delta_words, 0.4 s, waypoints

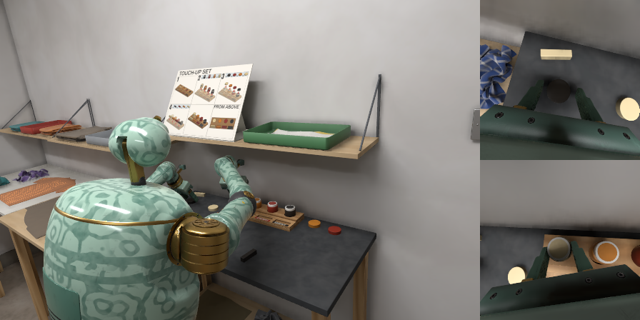R -46 549 1302, 20 83 52, 93 0 -37, 42. L -290 589 1413, 35 83 44, 78 0 -62, 63. Base. Camera 613, -2 28 96, 100 9 0

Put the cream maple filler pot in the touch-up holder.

R right 1 down 1 away 1 close 10 L right 0 B500500500
